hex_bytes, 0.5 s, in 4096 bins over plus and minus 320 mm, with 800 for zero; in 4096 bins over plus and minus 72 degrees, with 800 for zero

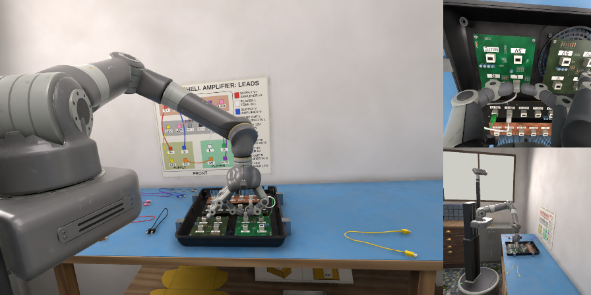R 49 387 768, -2 100 1, -99 -2 14, 12, tips 0 -19 158, 30 119 162, 0 17 160, -30 121 160. Base. Camera 437, -2 19 98, 100 8 0

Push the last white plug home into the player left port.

7DE8047D37EF809800E9880080080080080B7F6800800800800800800800800800
